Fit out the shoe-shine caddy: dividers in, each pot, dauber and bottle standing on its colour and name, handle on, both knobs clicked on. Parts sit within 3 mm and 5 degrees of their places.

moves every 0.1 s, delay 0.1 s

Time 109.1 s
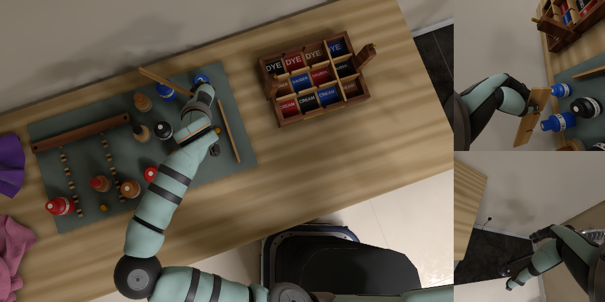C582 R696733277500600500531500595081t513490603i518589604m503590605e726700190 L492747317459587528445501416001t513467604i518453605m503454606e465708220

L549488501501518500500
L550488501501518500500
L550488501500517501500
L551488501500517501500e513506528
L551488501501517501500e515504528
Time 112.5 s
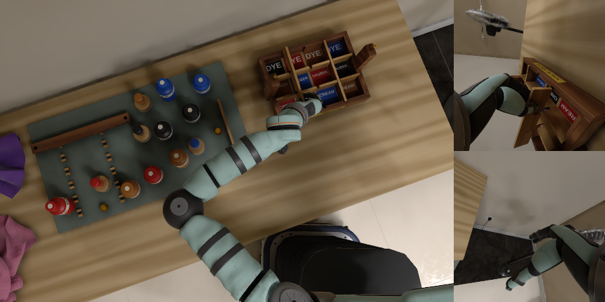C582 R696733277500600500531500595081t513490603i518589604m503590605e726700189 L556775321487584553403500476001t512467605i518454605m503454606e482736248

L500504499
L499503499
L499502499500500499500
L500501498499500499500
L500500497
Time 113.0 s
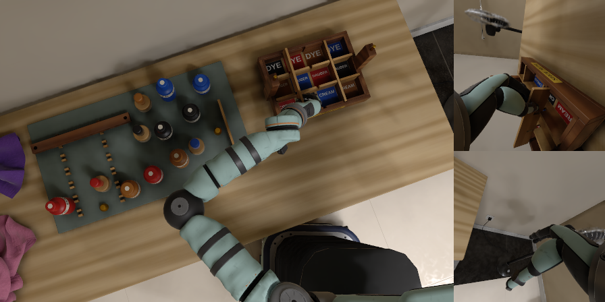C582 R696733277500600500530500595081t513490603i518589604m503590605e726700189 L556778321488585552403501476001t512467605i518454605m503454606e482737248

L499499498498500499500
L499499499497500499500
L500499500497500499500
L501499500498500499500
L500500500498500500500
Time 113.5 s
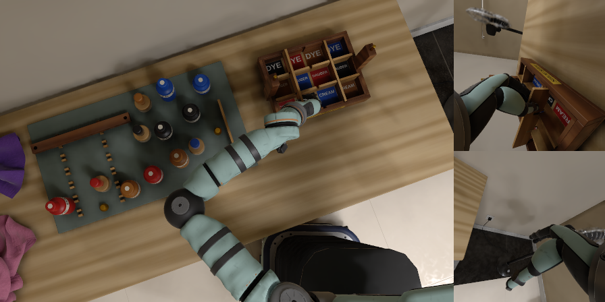C582 R696733277500600500530500595081t513490603i518589604m503590605e726700189 L557778321489587548403501476001t512467605i518454605m503454606e483737249

L499500500
hold
L499498499
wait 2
L500500499500500499500
L500502499
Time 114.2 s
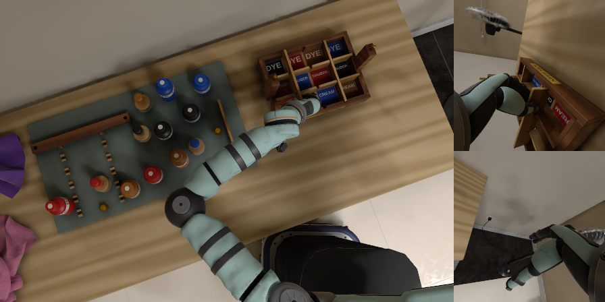C582 R696733277500600500531500595081t513490603i518589604m503590605e726700189 L557779321489588547403501476001t512467605i518454605m503454606e483737249

L499504499
L499506499
L500508499
L500509499
L500508499
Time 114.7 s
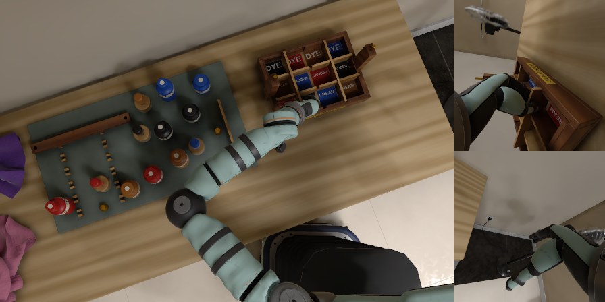C582 R696733277500600500530500595081t513490603i518589604m503590605e726700189 L556783321489588547403501476001t512467605i518454605m503454606e483739249

L500506499500500500500t500489496i500507497m501505497
L499503499t500496499i500502499m500502499
Lt500501500i500499500m500499500
Lt500501500i500499500m500499500
Lt500502500i500498500m500498500
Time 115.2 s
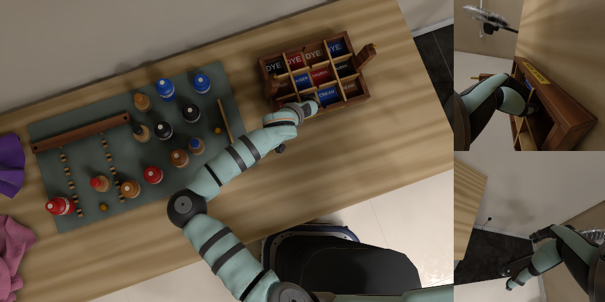C582 R696733277500600500531500595081t513490603i518589604m503590605e726700189 L556785321489588547403501476004t512469605i518452605m503453606e484740249

Lt500502500i500498500m500497500
L500499499t500505500i500495500m500495500
Lt500504500
Li500498500
hold
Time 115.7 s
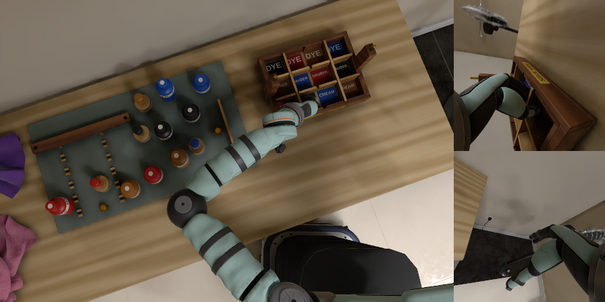C582 R696733277500600500530500595081t513490603i518589604m503590605e726700189 L557785321489588547403501476014t512474605i518448605m503448606e484740249

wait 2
L499489499
L499480499
L499478499
L499481498499500500500i500499500
L492482494499499499500
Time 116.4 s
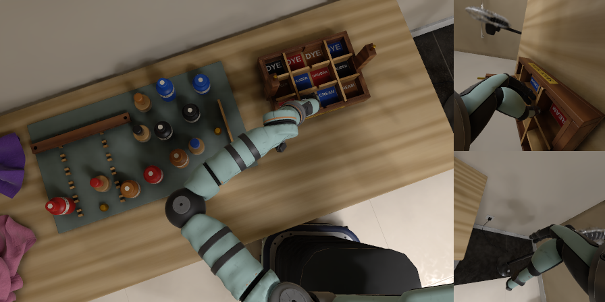C582 R696733277500600500530500595081t513490603i518589604m503590605e726700189 L556778321489588547403501476014t512474605i518448605m503448606e483736249

L484483488498499499500
L473489480497499499500
L463495473496499499500
L458498469495498499500
L456500468494498499500
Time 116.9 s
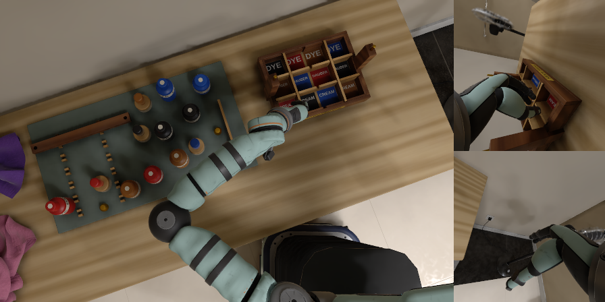C582 R696733277500600500530500595081t513490603i518589604m503590605e726700189 L543773311490590542404501473014t512474605i518447605m503447606e471727236

L455500468494498499500
L456500469494498499500
L458499470495498499500
L461500472495498499500
L469505478
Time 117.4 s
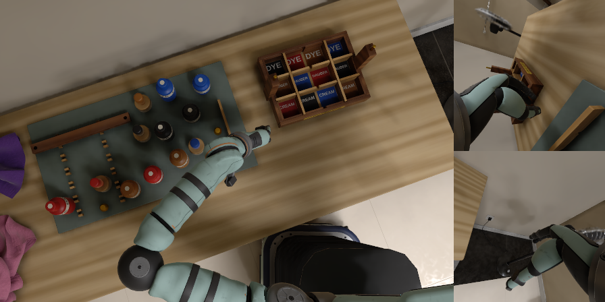C582 R696732277500600500530500595081t513490603i518589604m503590605e726700190 L519773294490594532405501470014t512474605i518447605m503447606e462712214

L480509485498499500500
L490511492
L496511497499500500500
L499506499
hold
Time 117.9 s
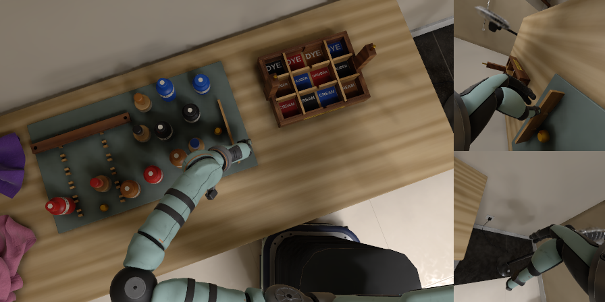C582 R696733277500600500531500595081t513490603i518589604m503590605e726700190 L512779289491595529405500468014t512474605i518447605m503447606e462710211

hold
L500505498
L500512499
L500514499
L500512499
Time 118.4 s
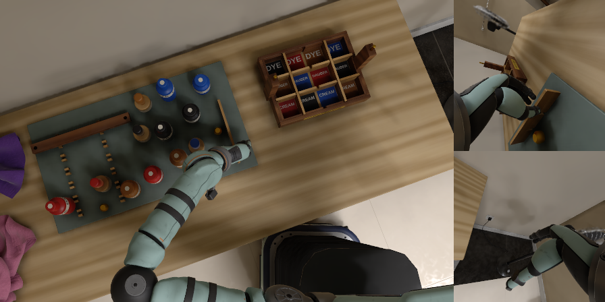C582 R696732277500600500530500595081t513490603i518589604m503590605e726700190 L512783289491595529405500468014t512474605i518447605m503447606e461713212

L500507499
hold
hold
Lt500495499i500502500m501504499
Lt500493499i500505500m501506499
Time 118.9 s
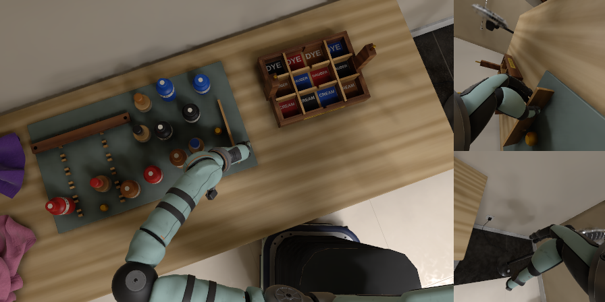C582 R696732277500600500530500595081t513490603i518589604m503590605e726700190 L512786289491595529405500468013t512473605i518447605m503448606e461714212

Lm500506500
Li500505500m500505500
Lt500501500i500505500m500499500
Li500505500
Lt501498499i499501499m500502499
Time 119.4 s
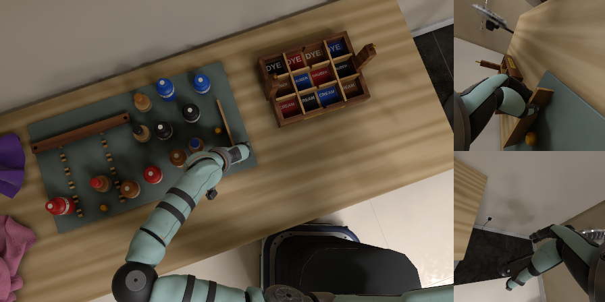C582 R696732277500600500531500595081t513490603i518589604m503590605e726700190 L512786289491595529405500468005t512470604i518454606m504452605e461714212

Lt501491497i499504498m500505499
Lt502485495i499506497m500506498
Lt502484495i499508497m500505498
L500497499t502486495
L500488499t501487495i500509496
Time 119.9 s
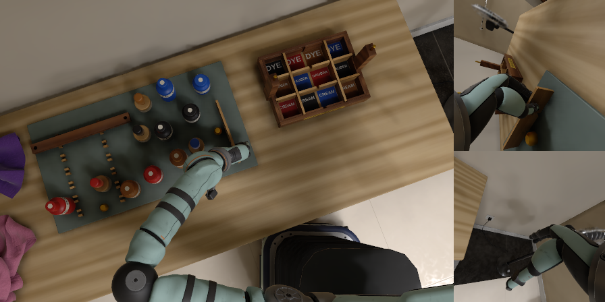C582 R696732277500600500530500595081t513490603i518589604m503590605e726700190 L512785289491595529405500468001t513467604i517454605m503454605e461714212

L500478499m501505497
L501476498
L500478499
L500487499
hold
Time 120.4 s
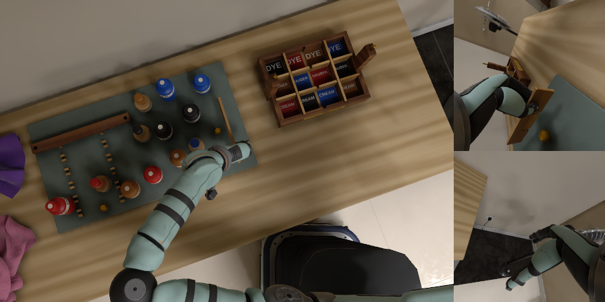C582 R696732277500600500531500595081t513490603i518589604m503590605e726700190 L512776288490595529405500468001t513468604i518454605m504454605e462708210

hold
hold
L500498499
L500492499
L500483499i499507497m500506497
L500477499
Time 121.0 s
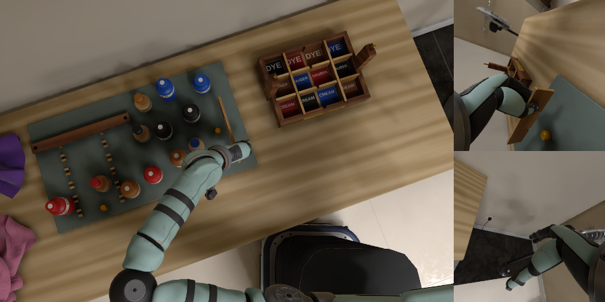C582 R696732277500600500530500595081t513490603i518589604m503590605e726700190 L512774289491595529405500468001t513468604i518454605m504454605e462706209

L500475499
L500476499
L500477499
L503472501
L507463504501500500500
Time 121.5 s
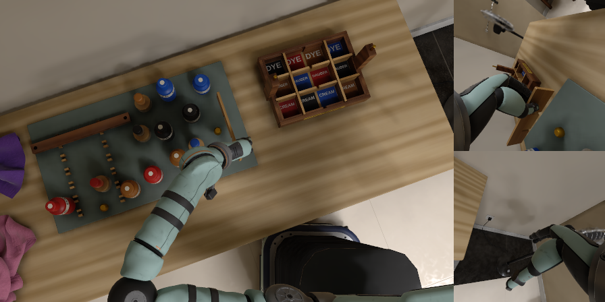C582 R696732277500600500531500595081t513490603i518589604m503590605e726700190 L512761289490595529405500468001t513468604i518454605m504454605e463701207

L515458509502500500500
L524458514502500500500
L529465517502500500500e502519532
L530475519502500499500
L527484517502500499500
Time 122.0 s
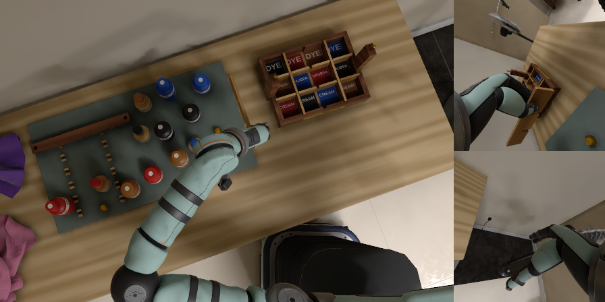C582 R696732277500600500531500595081t513490603i518589604m503590605e726700190 L524741296490594532405501469001t513468604i518454605m504454605e464707219

L521491512502500500500
L519494510502500500500
L522494512502500500500
L530494517502500500500
L538495523503500500500
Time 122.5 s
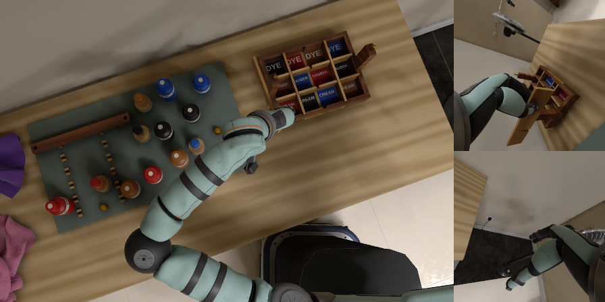C582 R696732276500600500531500595081t513490603i518589604m503590605e726700189 L537737304490593534405502468001t513468604i518454605m504454605e471713235

L542497526504500499500
L542500525503500499500
L535503520503500500500
L526505514
L519506510502500499500
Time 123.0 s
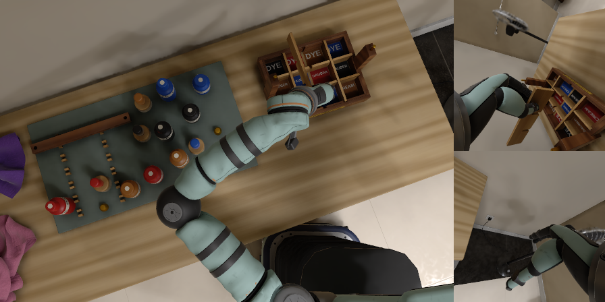C582 R696733277500600500530500595081t513490603i518589604m503590605e726700189 L558737318490592538405503469001t513468604i518454605m504454605e485717253

L515508509502500499500
L516515510502500500500
L519527511502500500500
L518536510
L513540507502500500500
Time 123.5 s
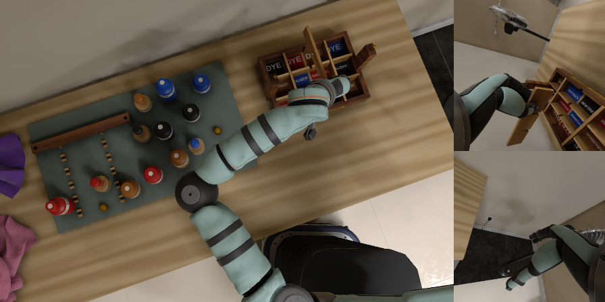C582 R696733277500600500531500595081t513490603i518589604m503590605e726700189 L568748324491591541405504469001t513468604i518454605m504454605e493725259

L506537503
L502528500502500499500
L500522499m500507496
L500521498
L499520499
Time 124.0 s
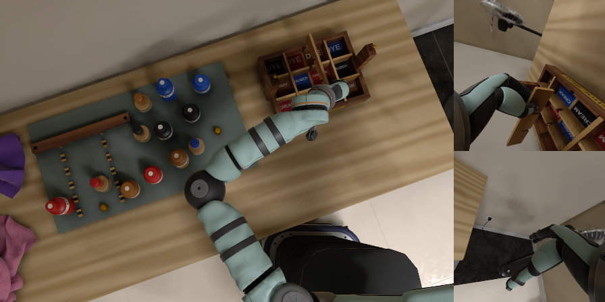C582 R696732277500600500530500595081t513490603i518589604m503590605e726700189 L571765326491590543405506469001t513468604i518454605m504454605e494735258

L499519499
L499514499
L499505499
hold
hold
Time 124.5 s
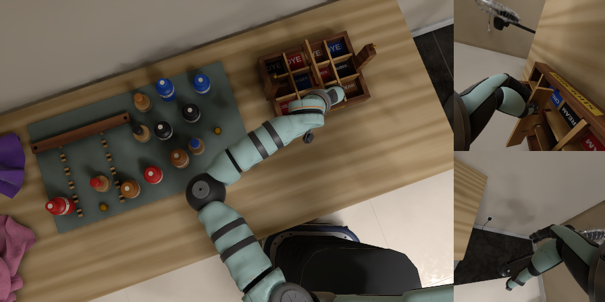C582 R696733277500600500530500595081t513490603i518589604m503590605e726700189 L571773326491590543405506469001t513468604i518454605m504454605e494739257

L500501499499502501500
L499504499499504502500
L499504499
L499503499500501501500
L499503499
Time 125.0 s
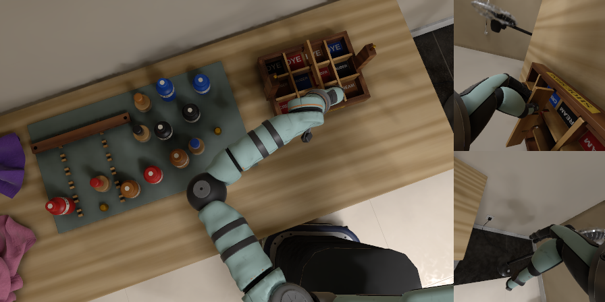C582 R696733277500600500530500595081t513490603i518589604m503590605e726700189 L571775326491590542404503472001t513468604i518454605m504454605e495739258

L499503498
L500503498
L500502499
L499501499499500500500
L499500498
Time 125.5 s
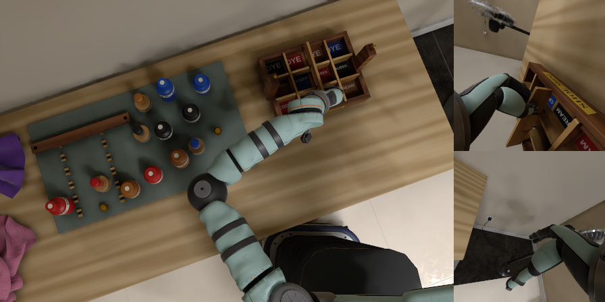C582 R696733277500600500531500595081t513490603i518589604m503590605e726700189 L571778326491590542404503472001t513468604i518454605m504454605e495740258

L499499498498500499500
L499499499497500498500
L500499499497500499500
L501499500498500499500
L500500500498500499500
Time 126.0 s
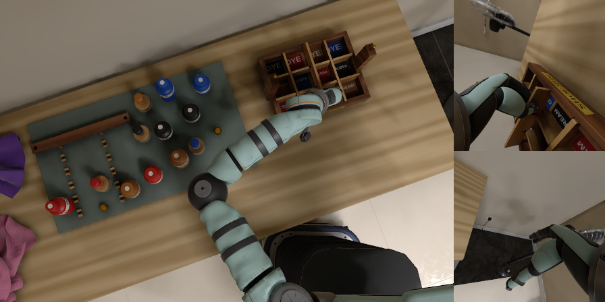C582 R696733277500600500530500595081t513490603i518589604m503590605e726700189 L571778326492592537404503472001t513468604i518454605m504454605e496740258

L499500500
hold
L499499499
hold
hold
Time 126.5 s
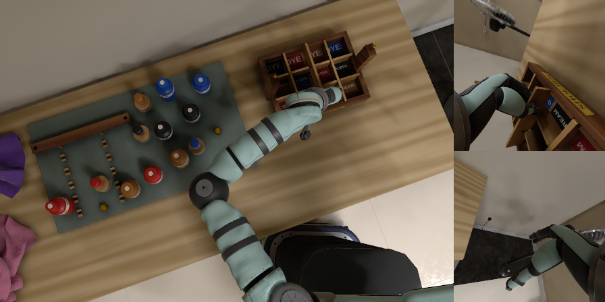C582 R696733277500600500531500595081t513490603i518589604m503590605e726700189 L571779326493593536404503472001t513468604i518454605m504454605e496740258

L499500499
L499501498499499500500
L499503498
L499505499500500500500
L499508499
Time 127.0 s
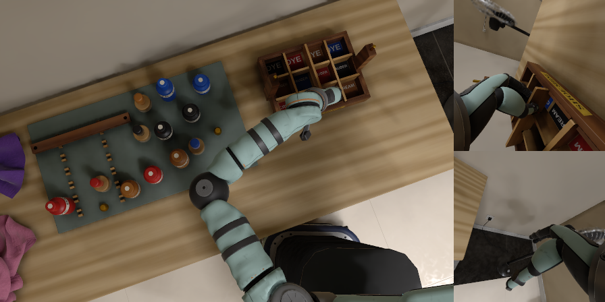C582 R696733277500600500530500595081t513490603i518589604m503590605e726700189 L571780326492593535404503471001t513468604i518454605m504454605e496741258

L499509499
L499508499
L499507499t501490497i499505499m500505498
Lt500497499i500502499m500502499
Lt500501500i500499500m500499500
